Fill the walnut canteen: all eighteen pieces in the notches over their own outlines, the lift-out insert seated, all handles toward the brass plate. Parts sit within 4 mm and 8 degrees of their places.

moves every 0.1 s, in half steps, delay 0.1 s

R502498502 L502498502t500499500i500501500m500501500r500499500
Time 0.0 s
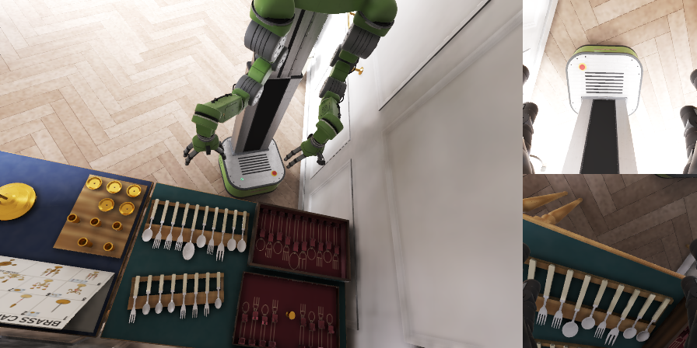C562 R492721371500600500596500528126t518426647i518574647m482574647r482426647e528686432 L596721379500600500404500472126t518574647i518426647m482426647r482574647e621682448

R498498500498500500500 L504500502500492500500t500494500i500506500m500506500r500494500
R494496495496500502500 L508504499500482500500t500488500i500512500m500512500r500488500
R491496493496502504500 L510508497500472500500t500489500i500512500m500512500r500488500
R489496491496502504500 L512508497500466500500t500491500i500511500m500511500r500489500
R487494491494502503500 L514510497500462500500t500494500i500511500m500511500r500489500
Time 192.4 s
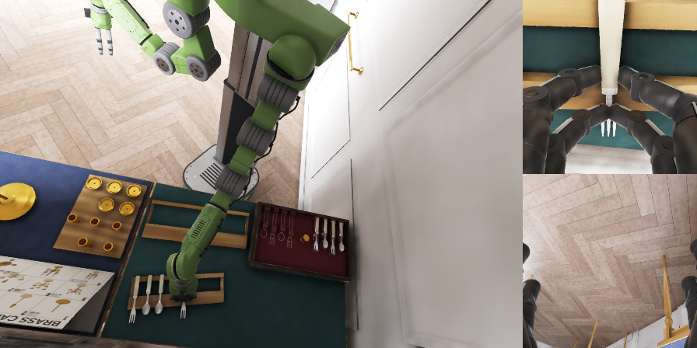C562 R371710497472595513533523409126t518426647i518574647m482574647r482426647e448689460 L485768245502594467600500506008t518511647i518488647m482494645r482505645e518693334

L506478501r500486493
L526480498
L553486497500502500500
L580486499
L596478505500504500500
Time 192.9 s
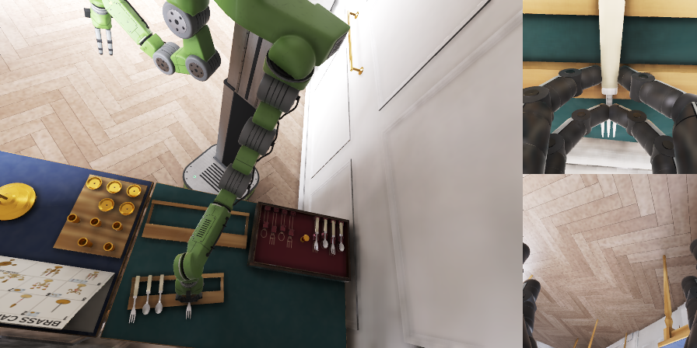C562 R371710497472595513533523409126t518426647i518574647m482574647r482426647e448689460 L495764245501594467600500505007t518511647i518488647m482494645r482505645e524697337

L605474514
L607472520500504500500
L606472528502504500500
L604470532502504498500
L603470538500504498500
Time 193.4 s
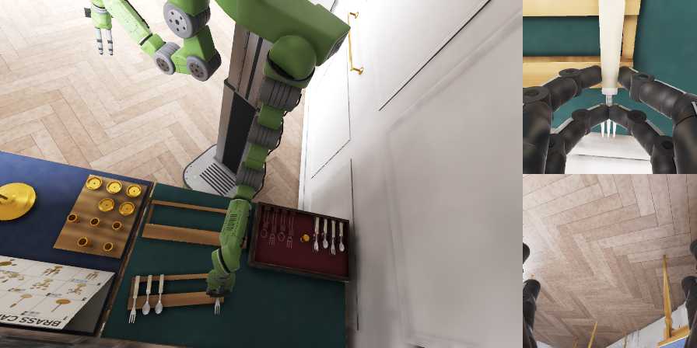C562 R371710497472595513533523408126t518426647i518574647m482574647r482426647e448689460 L521757251500594467600501501007t518511647i518488647m482494645r482505645e537705347

L603470542500504498500
L602472545502504500500
L600472547502506500500
L598474553500506498500
L595474557500504498500
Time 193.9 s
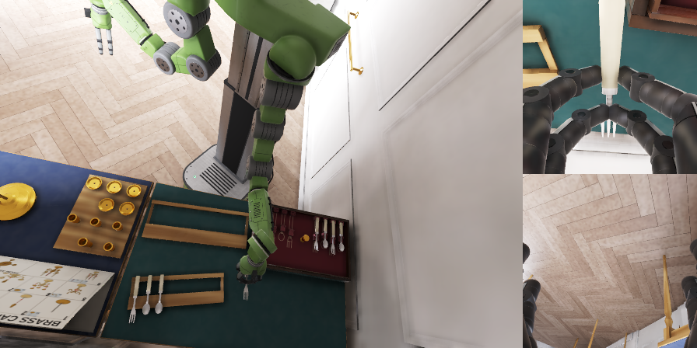C562 R371710497472595513533523409126t518426647i518574647m482574647r482426647e448689460 L547749263498594467600501496007t518511647i518488647m482494645r482505645e546709359

L595478561502504498500
L595480563502504498500
L590484566502504500500
L588488570500504500500
L586494574500506498500
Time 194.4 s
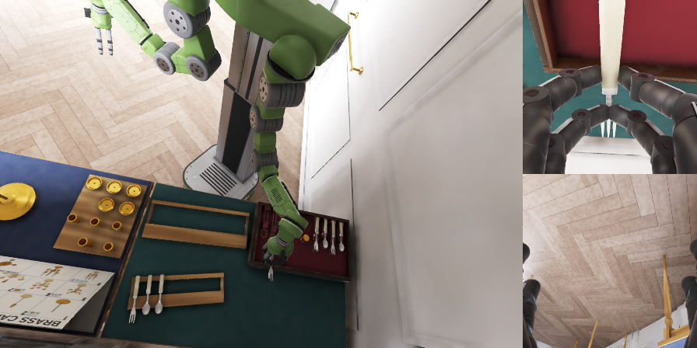C562 R371710497472595513533523409126t518426647i518574647m482574647r482426647e448689460 L568745279497594467600501493007t518511647i518488647m482494645r482505645e549710368

L583500578
L579508584502504498500
L573518585502504500500
L559524580502504500500
L546530572
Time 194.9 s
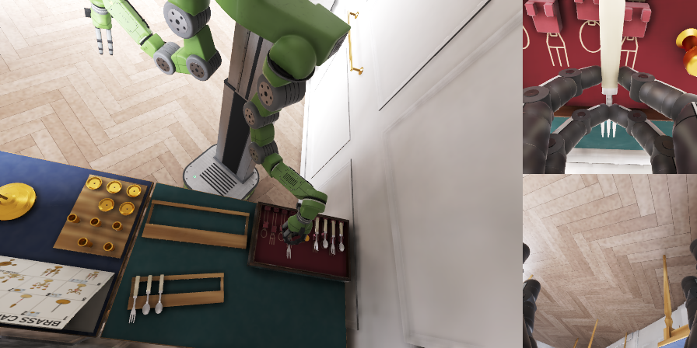C562 R371710498472595513533523408126t518426647i518574647m482574647r482426647e448689460 L589747302495594467599501488007t518511647i518488647m482494645r482505645e548712381

L531530559502502498500
L518524542
L510514521
L505506509
hold
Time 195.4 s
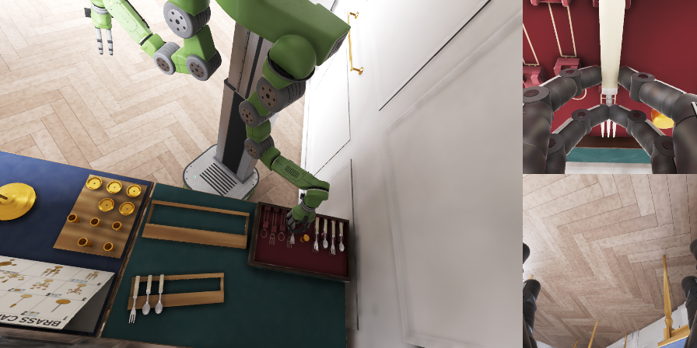C562 R371710498472595513533523408126t518426647i518574647m482574647r482426647e448689460 L593752311495594467599500487007t518511647i518488647m482494645r482505645e545712386

hold
L498508498502502500500
L498514498502504500500
L498520500
L500520500
L500514500
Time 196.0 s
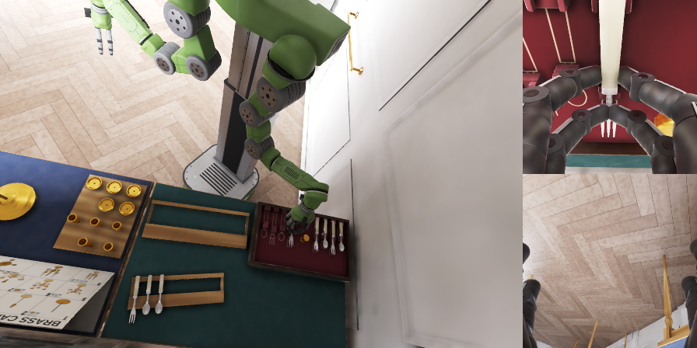C562 R371710497472595513533523408126t518426647i518574647m482574647r482426647e448689460 L593754311495595469599500485007t518511647i518488647m482494645r482505645e545712386

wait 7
Lt500493498i500510497m500507497r500493497
Lt500499500i500501500m500501500r500499500
L500502500t500501500i500499500m500499500r500501500
Lt500502500i500499500m500499500r500502500
Lt500502499i500498499m500498499r500502499
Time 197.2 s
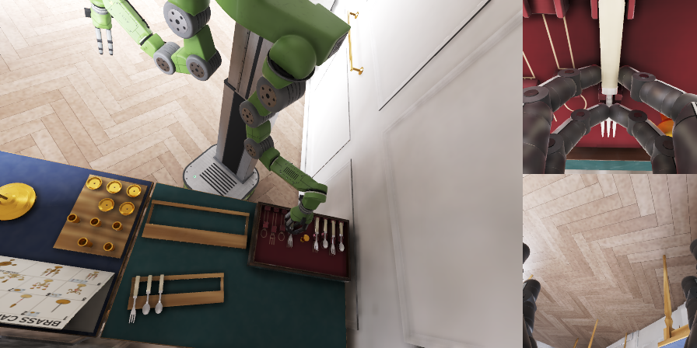C562 R371710498472595513533523408126t518426647i518574647m482574647r482426647e448689460 L593756311495595468599500485011t518513647i518486647m482493646r482507646e545713386

Lt500502499i500497499m500497499r500502499
Lt500505499i500495499m500491500r500509500
Lt500504500i500497500r500509501
Lt500502500m500493501
Lr500504501
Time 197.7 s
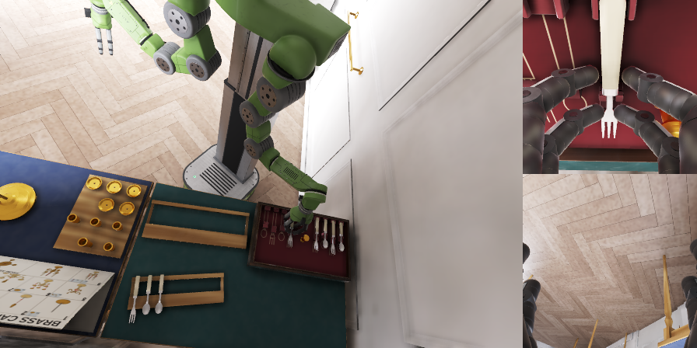C562 R371710497472595513533523408126t518426647i518574647m482574647r482426647e448689460 L592756311495595468599500485019t518518646i518482646m482486646r482514646e545713386

L502492500
L502480500
L502466500
L500456500
L500446500
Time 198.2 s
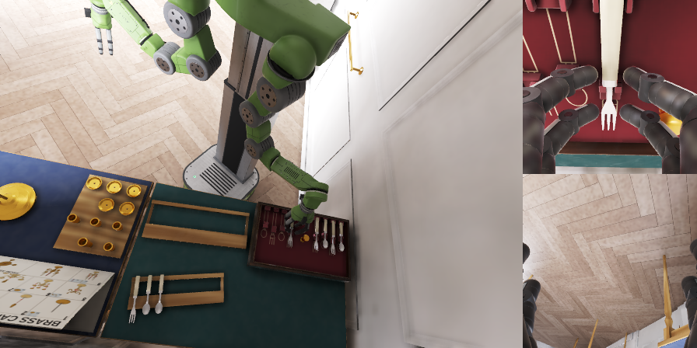C562 R371710497472595513533523408126t518426647i518574647m482574647r482426647e448689460 L593751311495595468599500485020t518518647i518482647m482483646r482517647e546712385

L500434500
L500422500
L502418500e522486476
L502424498
L502438498
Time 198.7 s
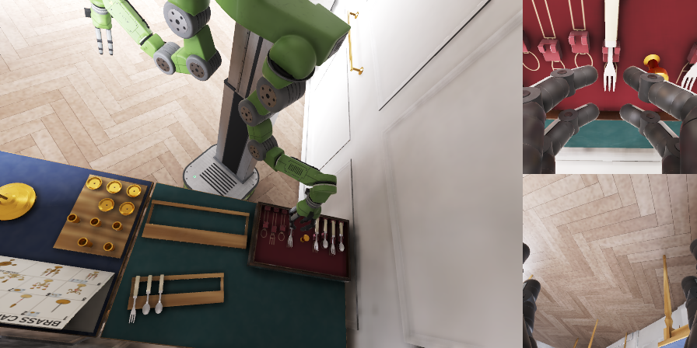C562 R371710498472595513533523408126t518426647i518574647m482574647r482426647e448689460 L592735311495595468599500485020t518518647i518482647m482483646r482517647e549709382

L500458498
L500482500
hold
hold
hold
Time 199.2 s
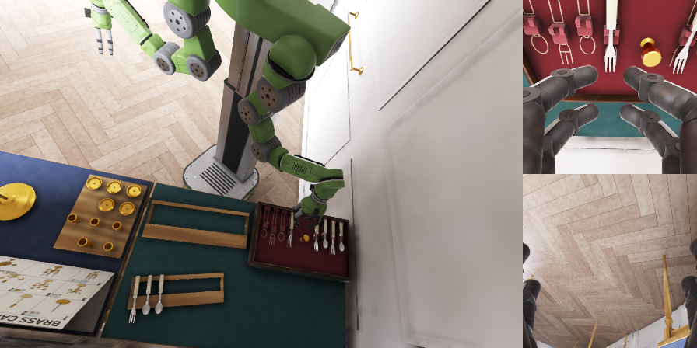C562 R371710497472595513533523408126t518426647i518574647m482574647r482426647e448689460 L592726311495595468599500485020t518518647i518482647m482483646r482517647e551706379

B503497500
B511489500
B523477500
B533467499
B538462499
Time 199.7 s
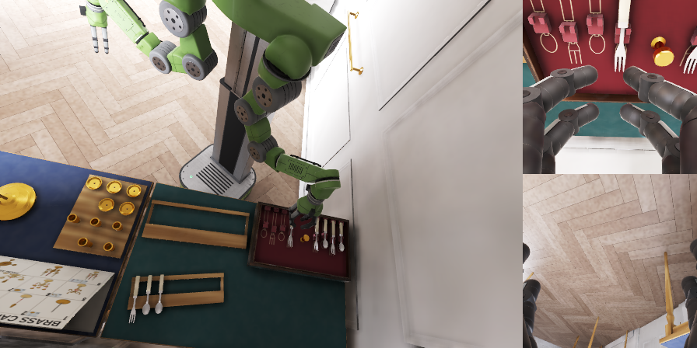C562 R361708497471595513533523408126t518426647i518574647m482574647r482426647e436689460 L583726310494595468599501485020t518518647i518482647m482483646r482517647e540706378

B538462499
B533467500
B523477500
B510490500
hold
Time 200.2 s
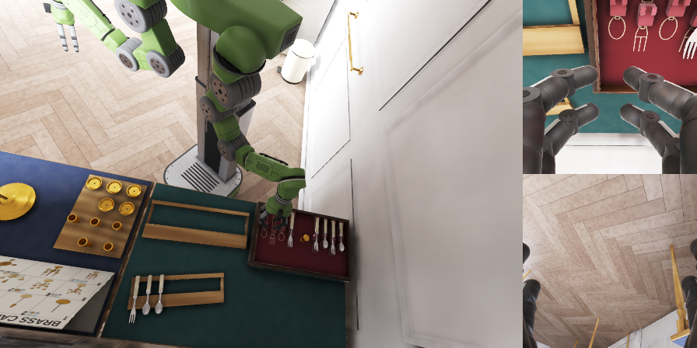C562 R337711495473595513533522408126t518426647i518574647m482574647r482426647e417689458 L559725308496595468599499485020t518518647i518482647m482483646r482517647e521706377

hold
hold
R492504499
hold
hold
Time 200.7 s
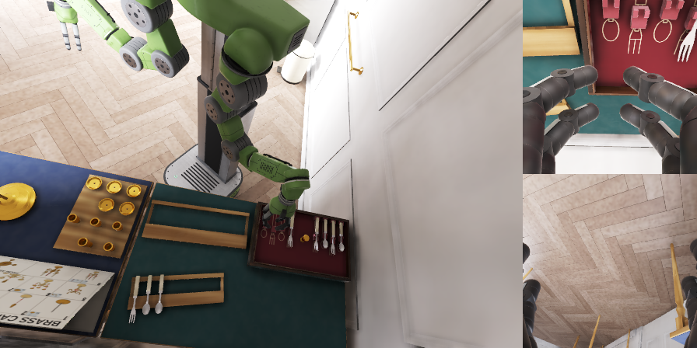C562 R340710495472595513533523408126t518426647i518574647m482574647r482426647e417689458 L561726308495595468599500485020t518518647i518482647m482483646r482517647e520706377

hold
L506500501
hold
hold
R500504500 L500504500
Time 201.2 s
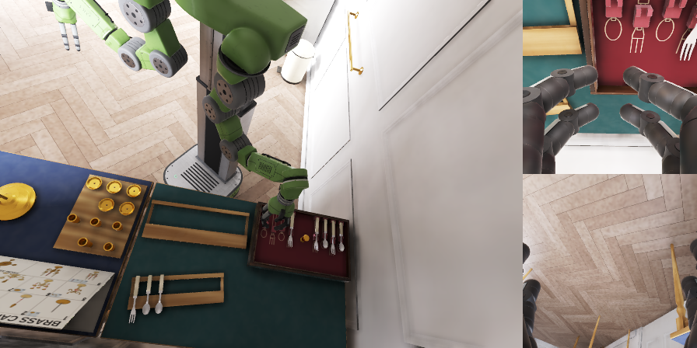C562 R340709495472595513533523408126t518426647i518574647m482574647r482426647e417689458 L561726308495595468599500485020t518518647i518482647m482483646r482517647e520706377

R498516500e500516500 L498514500e500516500
R498532500e500532500 L498530500e500532500
R500546500e500544500 L500548500e498544502
R502554500e502550498 L502556500e498550504
R502552500e502550498 L502552500e498550502
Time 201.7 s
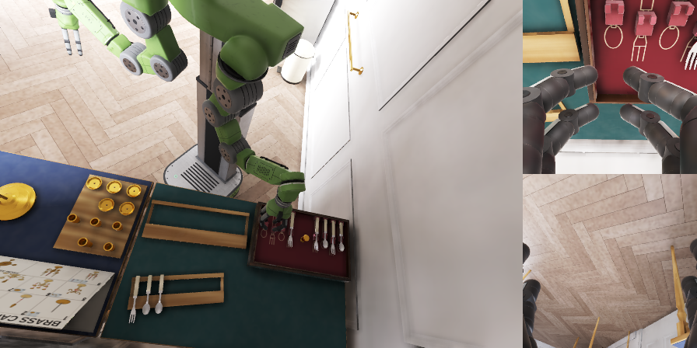C562 R340719495472595513533523408126t518426647i518574647m482574647r482426647e417698458 L561735308495595469599500485020t518518647i518482647m482483646r482517647e520714377

R502544500e500546500 L502544500e500546500
R500538500e498542500 L500538500e500542500
R500530500e498536502 L500530502e502536498
R500514500e498520502 Le502522498
L500504500
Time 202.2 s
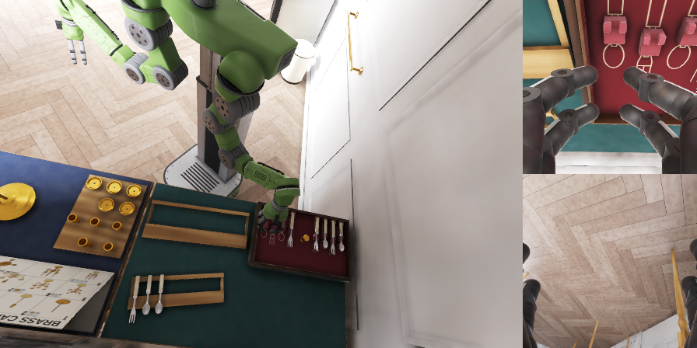C562 R340728495472595513533523408126t518426647i518574647m482574647r482426647e417708458 L561744308495595468599500485020t518518647i518482647m482483646r482517647e520724377

hold
hold
L502500500
L500500496
L492498477
L482498454500498500500
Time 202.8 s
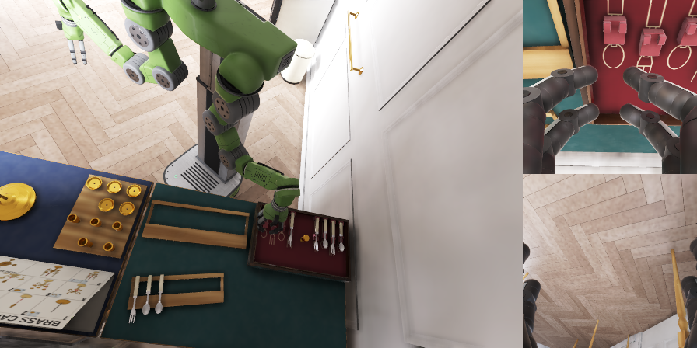C562 R340728495472595513533523408126t518426647i518574647m482574647r482426647e417707458 L561744308495595468599500485020t518518647i518482647m482483646r482517647e520724376

R502500500 L466500433500496500500
L449504423500496500500
L435506422500496500500
L427510423498496500500
L420512428498494500500
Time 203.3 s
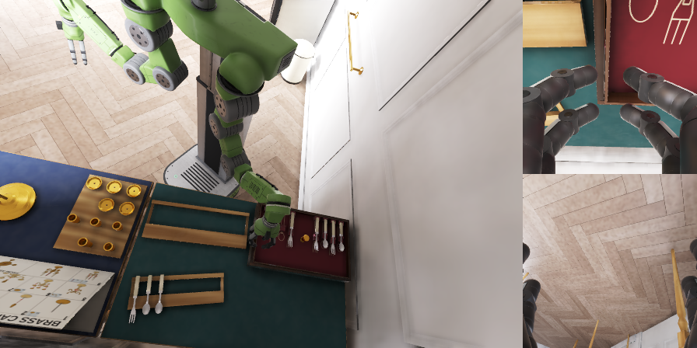C562 R340728495472595513533523408126t518426647i518574647m482574647r482426647e417707458 L549745289496595469599500488020t518518647i518482647m482483646r482517647e522725366

L414514434498494502500
L411516440498494502500
L409518443
L408518447498496502500
L406520449498494502500
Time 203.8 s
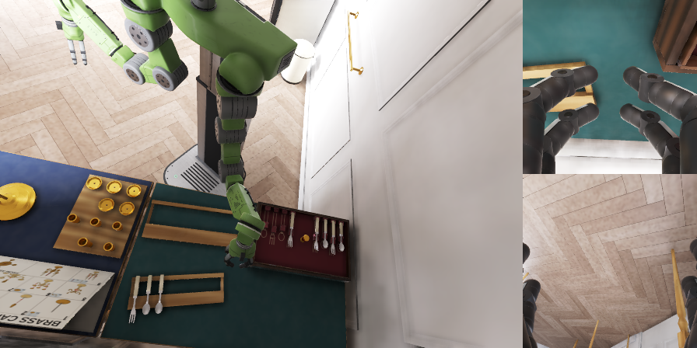C562 R340728495472595513533523408126t518426647i518574647m482574647r482426647e417707458 L527749272498595469600500493020t518518647i518482647m482483646r482517647e517726357

L404520453498494500500
L404520455498494500500
L404520457498494502500
L401522459498494502500
L401522463498496502500
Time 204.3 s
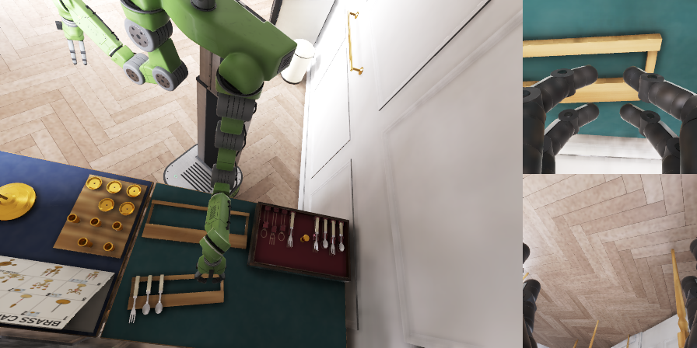C562 R340728495472595513533523408126t518426647i518574647m482574647r482426647e417707458 L502755259500595468600500499020t518518647i518482647m482483646r482517647e509724349

L401520463498496502500
L401520465498496502500
L401520467498496502500
L408518472498496502500
L418512476498496502500
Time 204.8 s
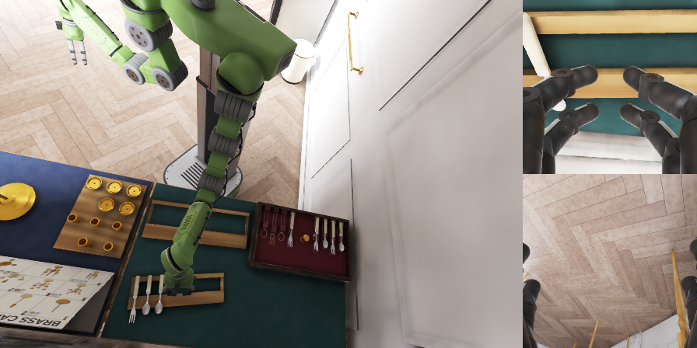C562 R340728495472595513533523408126t518426647i518574647m482574647r482426647e417707458 L476760249501595468600500503020t518518647i518482647m482483646r482517647e498719339

L435508484498496502500
L453506490
L476504496
hold
hold
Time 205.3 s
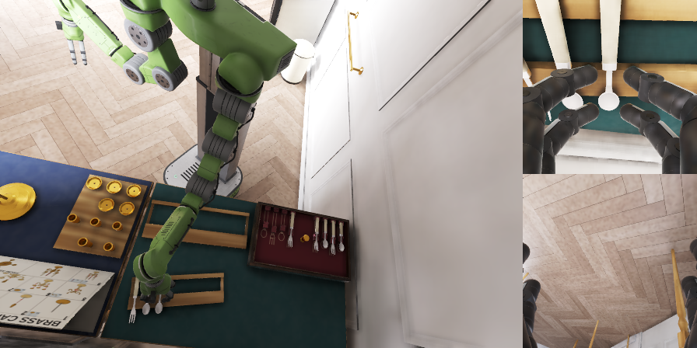C562 R340728495472595513533523408126t518426647i518574647m482574647r482426647e417707458 L463762245502594467600500505020t518518647i518482647m482483646r482517647e493715336

hold
hold
hold
L502514500502498500500
L502528500
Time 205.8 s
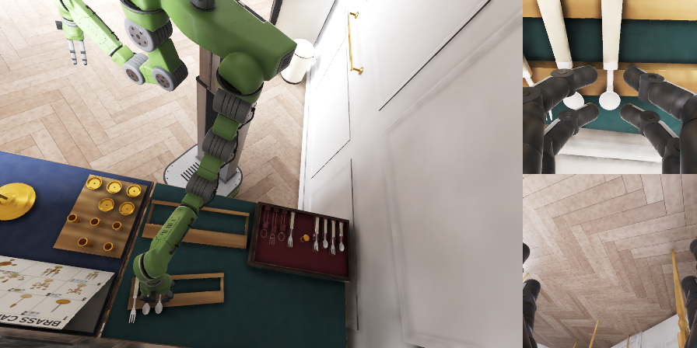C562 R340728495472595513533523408126t518426647i518574647m482574647r482426647e417707458 L463763245501595467600500505020t518518647i518482647m482483646r482517647e493715336

L502530500500498500500
L502520500
L502510500
hold
hold
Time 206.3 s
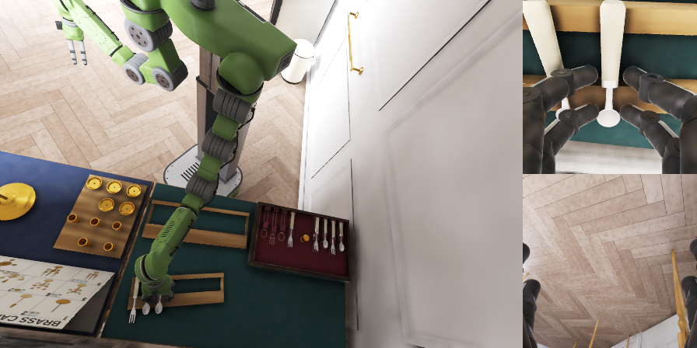C562 R340728495472595513533523408126t518426647i518574647m482574647r482426647e417707458 L464768245502595468600500506020t518518647i518482647m482483646r482517647e493716336

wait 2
Lt500495500i500505500m500504501r500495500
hold
Lt500495500i500505500m500504500r500495500
Lt500495500i500505500m500506500r500495500
Lt500500499i500501500m500506500r500495500
Lt500501500r500495500
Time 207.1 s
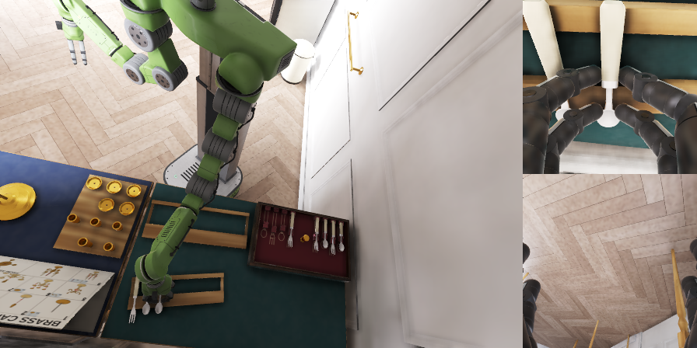C562 R340728495472595513533523408126t518426647i518574647m482574647r482426647e417707458 L464768245502595468600500506011t518513647i518486647m482488647r482511647e493716336

Lm500506500r500495500
Lt500499500i500503499m500502499r500499499
Lt500494498i500509497m500507497r500494497
Lt500490496i500515494m500512493r500488494
Lt500488495i500518492m500515492r500485492
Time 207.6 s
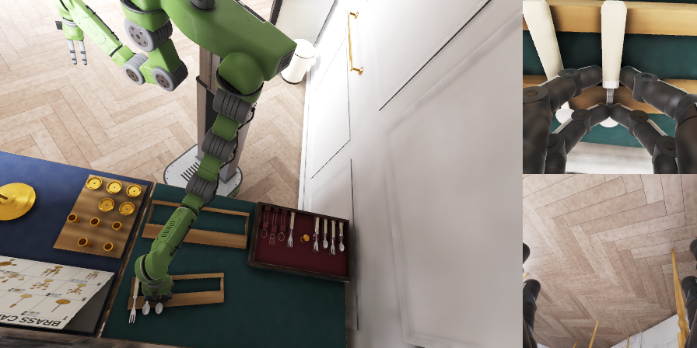C562 R340728495472595513533523408126t518426647i518574647m482574647r482426647e417707458 L464768245502595468600500506009t518513647i518488647m482494646r482506646e493716336

hold
L500492502t500488495m500514493r500486493
L500482502
L516476503t500492497i500512495m500510496r500491496
L539478510500502500500t500495498i500508497m500505498r500495498
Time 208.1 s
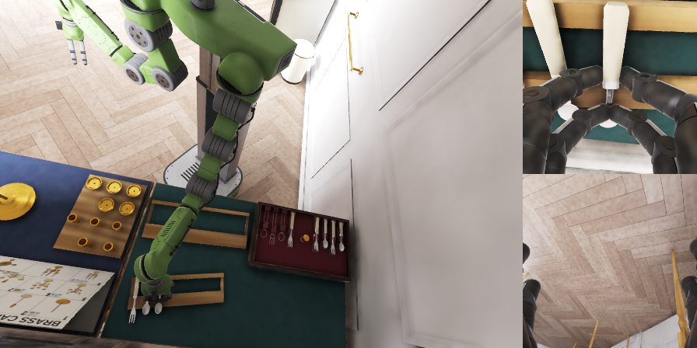C562 R340728495472595513533523408126t518426647i518574647m482574647r482426647e417707458 L464766245502595467600500506008t518513646i518488646m482495645r482506645e493716336

L567482518
L588480526500502500500t500494498m500507497r500494498
L601478533500504500500t500492497i500510496m500509496r500492496
L607476540t500491496i500512495m500510495r500490495
L608478544502504498500t500490496i500514495m500512495r500488495
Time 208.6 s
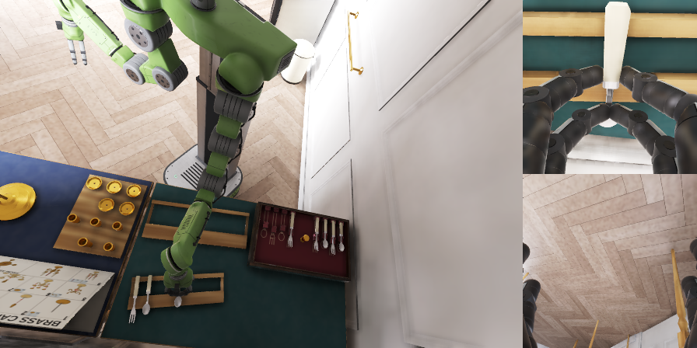C562 R340728495472595513533523408126t518426647i518574647m482574647r482426647e417707458 L486760253500594467600501503009t518513647i518488647m482494646r482506645e504723345

L608478546502504498500t500489495i500515493m500513493r500487494
L608480546502504498500t500488495i500517492m500515493r500486493
L606480548502504500500
L606482550500504500500
L606482552500506498500
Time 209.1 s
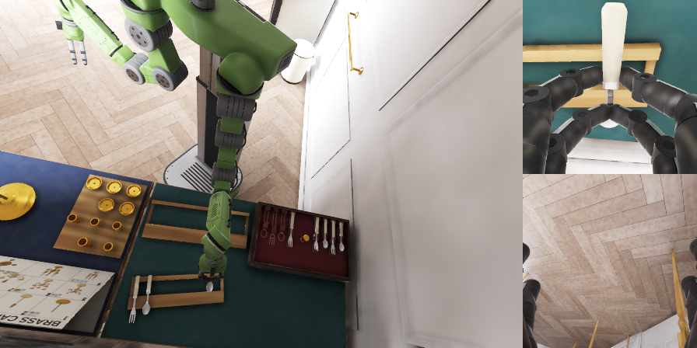C562 R340728495472595513533523408126t518426647i518574647m482574647r482426647e417707458 L513755265499594467600501499008t518513646i518489646m482495646r482506645e514727356

L606484554502506498500
L606482554502504498500
L606484554502504498500
L605486556500504498500
L603486558500504498500
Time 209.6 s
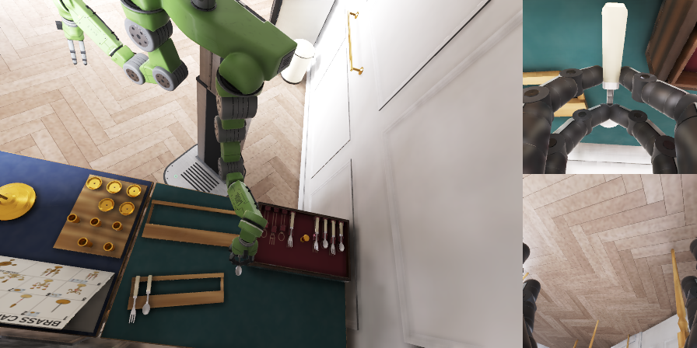C562 R340728495472595513533523408126t518426647i518574647m482574647r482426647e417707458 L540751280498594467600501495008t518513646i518489646m482495646r482506645e520727365

L603488560502506498500
L603490560502506500500
L603492562502504500500
L601494563502504498500
L598496567500504498500
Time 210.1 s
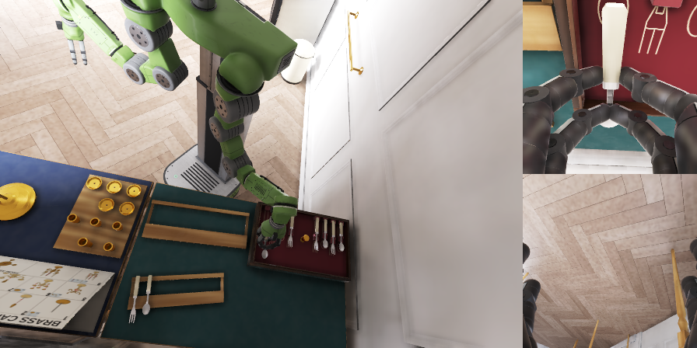C562 R340728495472595513533523408126t518426647i518574647m482574647r482426647e417707458 L565748296496595468599501490008t518513646i518489646m482495646r482506645e525726369

L590502566
L579508563502502500500
L559514556502504498500
L534522545
L515520530t500490496i500514494m500512494r500488494
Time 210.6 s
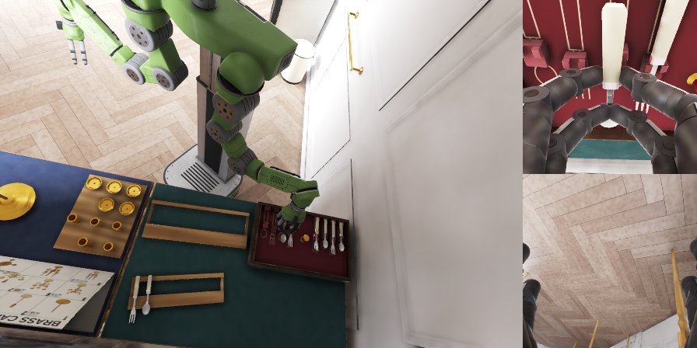C562 R340728495472595513533523408126t518426647i518574647m482574647r482426647e417707458 L583751312495594468599500487008t518513646i518489646m482495646r482506645e529725372

L505510514t500494498i500509497m500507497r500493497
Lt500495498i500507498m500505498r500495498
hold
Li500508497
L498504500500502500500
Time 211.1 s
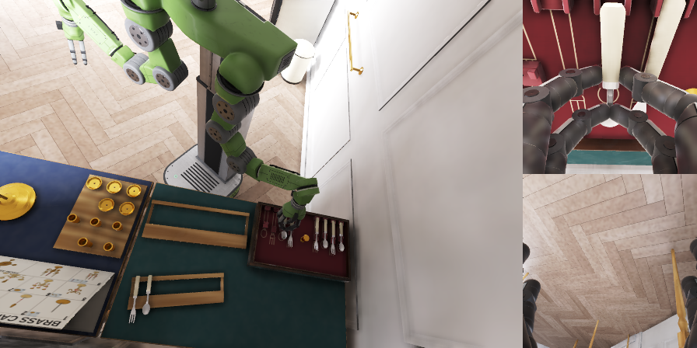C562 R340728495472595513533523408126t518426647i518574647m482574647r482426647e417707458 L583752313496595468599500487009t518513646i518488647m482494646r482506646e529725373

L498510500498502500500
L498516500
L500520500
L500518500
hold
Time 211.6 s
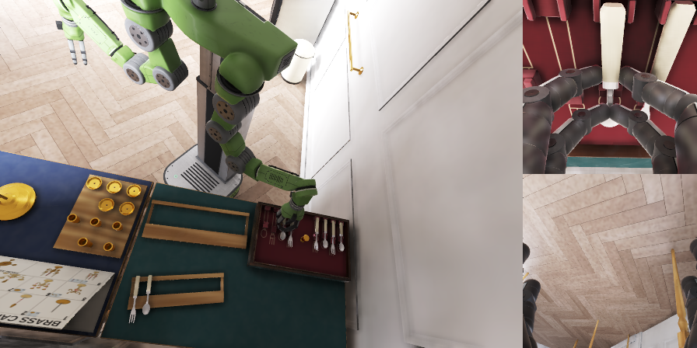C562 R340728495472595513533523408126t518426647i518574647m482574647r482426647e417707458 L583756313496594467599500486009t518513646i518488647m482494646r482506646e527727374

hold
hold
Lt500497499i500504499m500503499r500497499
Lt500499500i500501500m500501500r500499500
Lt500501500i500499500m500499500r500501500
Lt500502500i500498500m500498500r500502500
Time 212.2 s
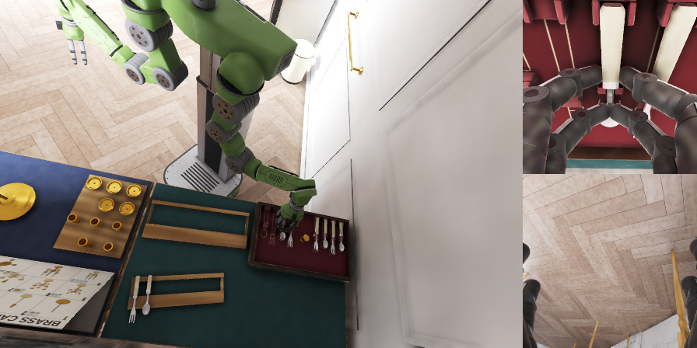C562 R340728495472595513533523408126t518426647i518574647m482574647r482426647e417707458 L583756313496594467599500486011t518514647i518487648m482493647r482507646e527727374

L500500500500502502500t500502500i500498500m500498500r500502500
Lt500503500i500497500m500497500r500503500
L500500500500500500500t500504500i500496500m500491500r500508500
Lt500502500i500497499m500491500r500508500
hold
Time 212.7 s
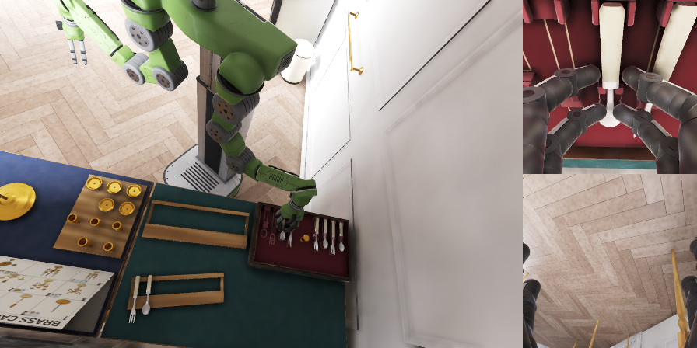C562 R340728495472595513533523408126t518426647i518574647m482574647r482426647e417707458 L583756313495594467599500486019t518518647i518483647m482486646r482514646e528727374

hold
L500492500r500502500
L502480500
L493468493
L478462480
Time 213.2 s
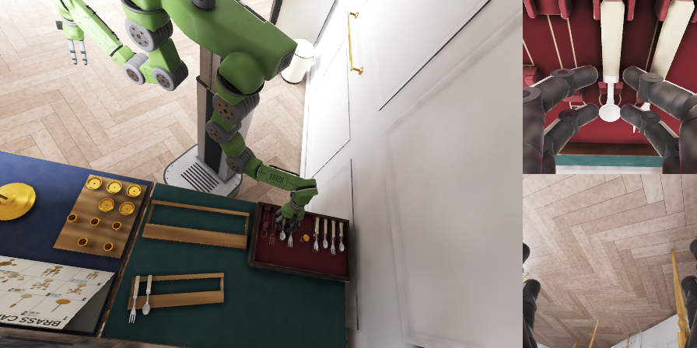C562 R340728495472595513533523408126t518426647i518574647m482574647r482426647e417707458 L582752313495594467599500486020t518518647i518482647m482483647r482518646e528725373

L457460462500498500500
L438458448500496500500
L423460441
L413468438500498502500
L407478437500496502500
